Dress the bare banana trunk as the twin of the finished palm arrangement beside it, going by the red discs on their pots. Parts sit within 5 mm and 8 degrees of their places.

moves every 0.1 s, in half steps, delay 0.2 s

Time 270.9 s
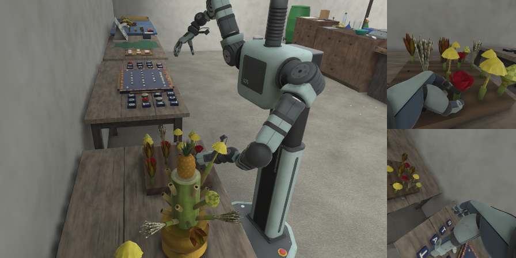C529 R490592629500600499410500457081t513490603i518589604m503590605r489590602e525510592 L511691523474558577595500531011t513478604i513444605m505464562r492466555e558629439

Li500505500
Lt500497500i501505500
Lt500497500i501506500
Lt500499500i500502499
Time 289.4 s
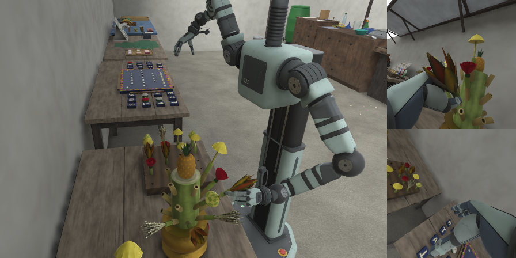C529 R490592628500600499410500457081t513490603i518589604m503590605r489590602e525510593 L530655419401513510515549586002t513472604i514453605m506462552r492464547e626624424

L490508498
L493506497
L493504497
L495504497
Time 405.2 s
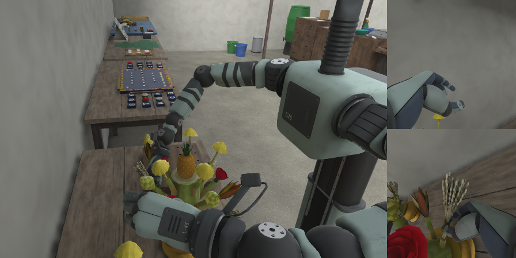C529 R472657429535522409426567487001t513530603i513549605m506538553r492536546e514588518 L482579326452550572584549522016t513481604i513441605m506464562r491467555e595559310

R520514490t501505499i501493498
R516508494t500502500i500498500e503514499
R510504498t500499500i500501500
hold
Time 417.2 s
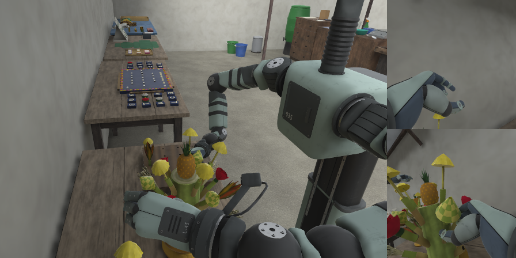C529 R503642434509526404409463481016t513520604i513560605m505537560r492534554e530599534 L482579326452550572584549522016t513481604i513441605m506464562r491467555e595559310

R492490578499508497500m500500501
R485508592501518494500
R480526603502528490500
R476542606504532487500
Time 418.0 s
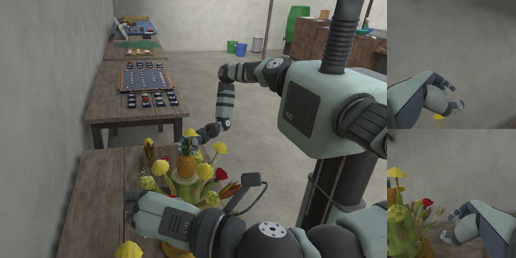C529 R494650472484530406404473508016t513520604i513560605m505537562r492534555e542593546 L482579326452551572584549522016t513481604i513441605m506464562r491467555e595559310

R470558601512536484500e510508502
R465556601515536483500e506506501
R463556602515536483500
R461554601516536481500
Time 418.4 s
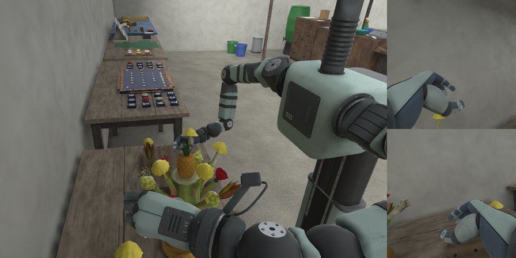C529 R487663495464541416407483532016t513520604i513560605m505537562r492534555e545595547 L482579326452551572584549522016t513481604i513441605m506464562r491467555e595559310

R455550598517534479500
R446544599518532480500
R437536594518528480500
R429526584517522479500
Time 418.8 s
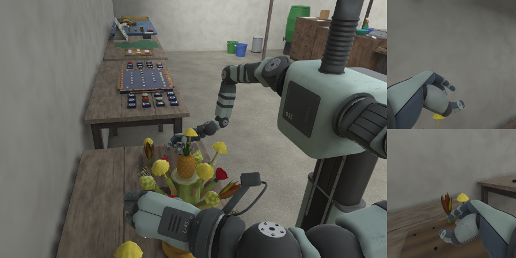C529 R477676518451556433416492554016t513520604i513560605m505537562r492534555e545594547 L482579326452551572584549522016t513481604i513441605m506464562r491467555e595559310

R424514566513518477500
R425510537509512482500
R430512507506506487500
R450524485503502493500
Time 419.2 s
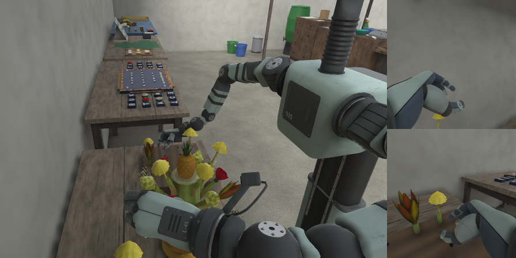C529 R461681535451569447425498566016t513520604i513560605m505537562r492534555e539593544 L482579326452551572584549522016t513481604i513441605m506464562r491467555e595559310

R470532475504500497500e475536468
R484530477
R491520482
R494510488
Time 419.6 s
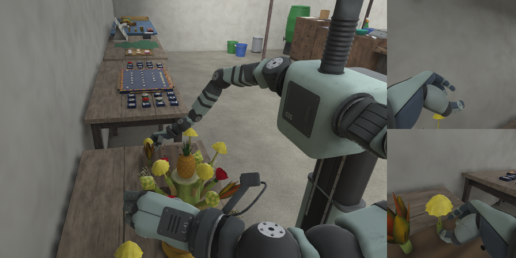C529 R451687532454573449426500567016t513520604i513560605m505537562r492534555e534599538 L482579326452551572584549522016t513481604i513441605m506464562r491467555e595559310

hold
hold
hold
Rt500502500i500498500
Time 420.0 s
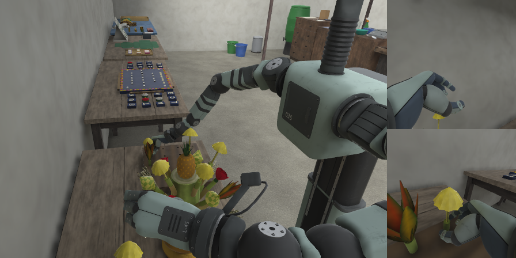C529 R450689530454573450426499567016t513520604i513560605m505537562r492534555e533601536 L482579326452551572584549522016t513481604i513441605m506464562r491467555e595559310

R501498503
Rt500506499i500494499m500500498r500500498
Rt500501500i500499500m500500501r500500501
R503498499t500502501i500497501r500500501
Rt500501501i500498501r500500501
Rt500503500i500496500
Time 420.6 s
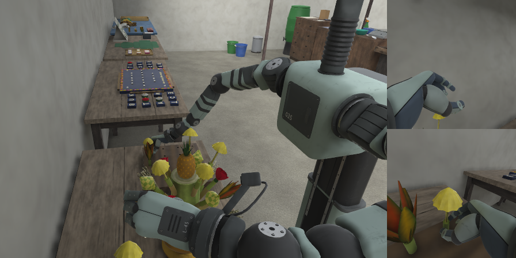C529 R450689530454573450426499567011t513523604i513557605m505537562r492534555e533601536 L482579326452551572584549522016t513481604i513441605m506464562r491467555e595559310

Rt500504500i500494500
Rt500504500i500494500
Rt500504500i500495500
Rt500502500i501495500
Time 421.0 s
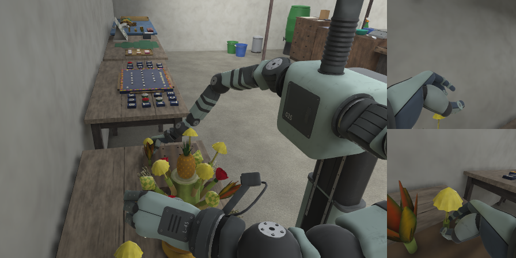C529 R450689530454573450426499567006t513526604i513552606m505537563r492534556e533601536 L482579326452551572584549522016t513481604i513441605m506464562r491467555e595559310

Rt500504499i501495498m500500499
Rt501508497i502491496m500500497r500500498
R502496501t501510497i502490496
R502480501t501511497m500500497r500500497
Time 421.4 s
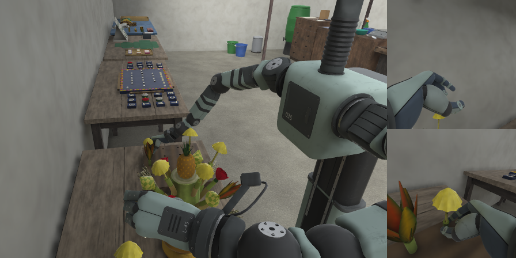C529 R450689530454573450426499567004t513526605i513549606m505537562r492534555e533601536 L482579326452551572584549522016t513481604i513441605m506464562r491467555e595559310

R502462501i501490497m500500497
R504444500500498500500r500500498
R513432502500494500500m500500497r500500498
R533426505500484500500
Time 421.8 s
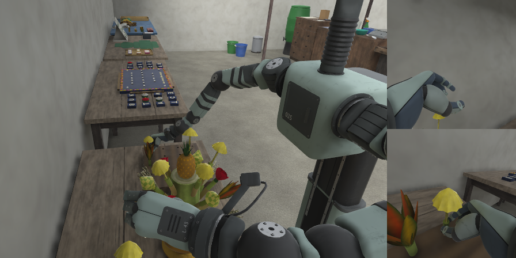C529 R450684530454573450426499567003t513528604i514549605m505537559r492534553e534595540 L482579326452551572584549522016t513481604i513441605m506464562r491467555e595559310

R554422503500472500500m500500497r500500498
R563412493496464503500
R562404476490458506500m500500498r500500498
R547404458485454508500m500500498r500501498
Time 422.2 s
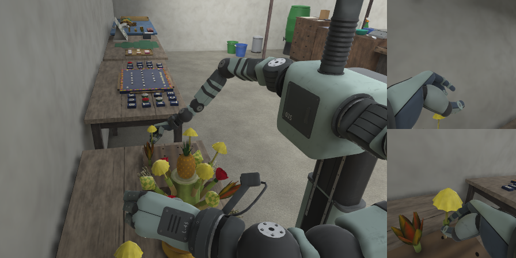C529 R458668530462573443417499555002t513528604i513548605m506537556r492534550e548582551 L482579326452551572584549522016t513481604i513441605m506464562r491467555e595559310

R530406441482452509500
R513410426479452508500
R500418416475454506500
R491424407475456506500m500501499r500501499
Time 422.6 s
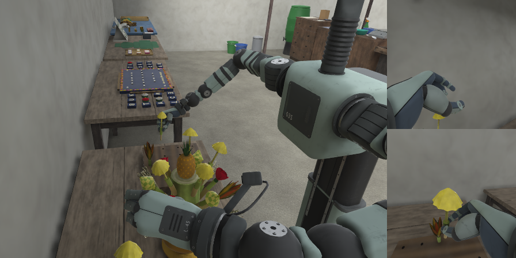C529 R468647520479564426403497525002t513528604i513548605m506537554r492535548e559578556 L482579326452551572584549522016t513481604i513441605m506464562r491467555e595559310

R485430402476458504500
R482436398479458503500
R480442393479458501500
R479446390481458502500
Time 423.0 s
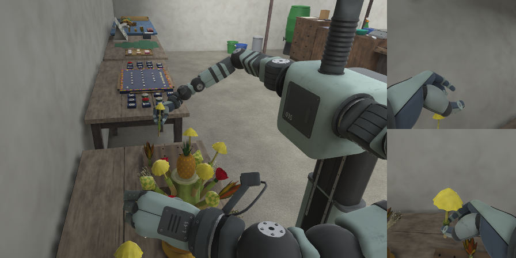C529 R466631499504549413400495493002t513528604i513548605m506538553r492536547e550578552 L482579326452551572584549522016t513481604i513441605m506464562r491467555e595559310

R480450389484458501500e418512448
R484452386488458501500
R489458384491458500500
R494460382494458499500
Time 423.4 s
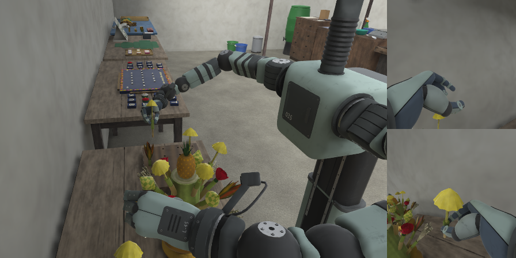C529 R462620475532538413408492463002t513528604i513547605m506538553r492536547e533579542 L482579326452551572584549522016t513481604i513441605m506464562r491467555e595559310

R502464379498456499500
R511470383502458501500
R521474386506458501500
R529482401508460502500
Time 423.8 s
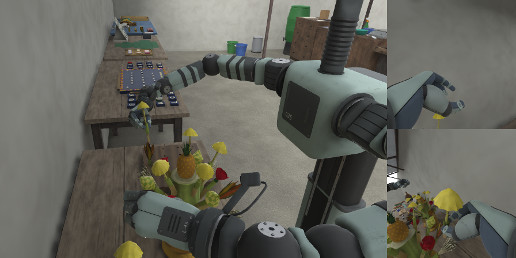C529 R461611450559535427425491435002t513528604i513547605m506538553r492536547e516578524 L482579326452551572584549522016t513481604i513441605m506464562r491467555e595559310

R536488415510462502500
R540498430512468503500
R539506446512474503500
R535514464508480502500
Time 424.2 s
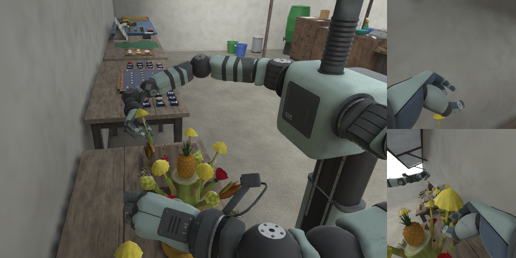C529 R468609429577540450447495415002t513528604i513547605m506538553r492536547e508574506 L482579326452550572584549522016t513481604i513441605m506464562r491467555e596559310

R526518479504486500500
R515512492502492501500
R506504501
hold
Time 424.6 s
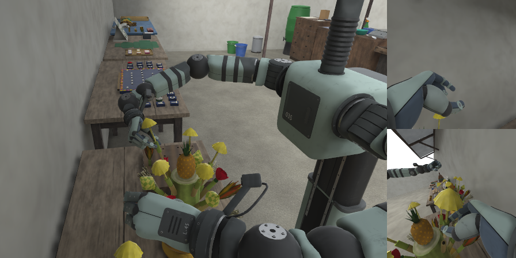C529 R474612422582543463459500409002t513528604i513547605m506538553r492536547e506573500 L482579325452550572584549522016t513481604i513441605m506464562r491467555e596559310

hold
hold
hold
R506508501
R510518498
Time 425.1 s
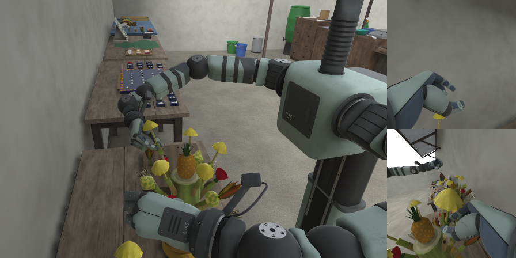C529 R474612422582544464460499408002t513528604i513547605m506538553r492536547e506573500 L482579326452550572584549522016t513481604i513441605m506464562r491467555e596559310

R510520498
R509516500
R506512501
R506510501
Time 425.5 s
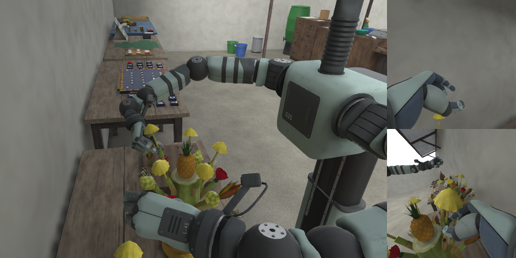C529 R476616421582544464460499408002t513528604i513547605m506538553r492536547e506575500 L482579326452550572584549522016t513481604i513441605m506464562r491467555e595559310

R507508499
R506508501t501510497i501492498r500501499
R505504503
hold
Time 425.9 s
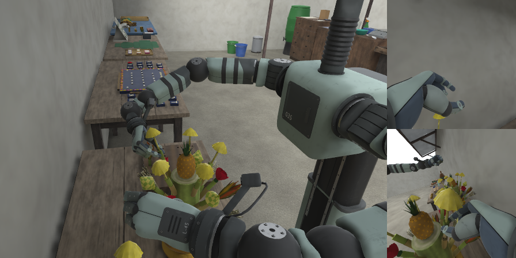C529 R477618421582544464460499408002t513528604i513547605m506538553r492536547e506576500 L482579326452550572584549522016t513481604i513441605m506464562r491467555e595559310

hold
hold
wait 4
R508510502
R512522499
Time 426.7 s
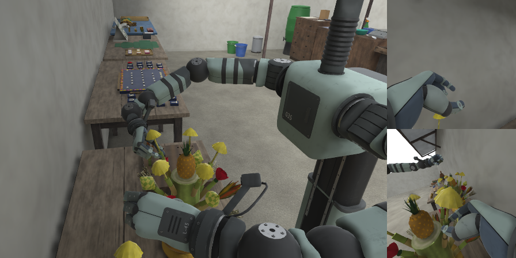C529 R477619421582544464460499408002t513529604i513548606m506538553r492537546e506576500 L482579326452550572584549522016t513481604i513441605m506464562r491467555e595559310

R514528498
R512526499t501507498i501493497
R509516500t500502499i500498499
R506506501t500499500i500501500
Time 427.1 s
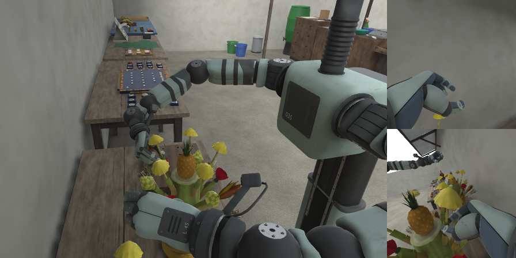C529 R479625420582544464460499408002t513529604i513548606m506538553r492537546e506579500 L482579326452550572584549522016t513481604i513441605m506464562r491467555e595559310

hold
Rt500499500i500501500
Rt500499500i500501500
Rt500497500i499503500
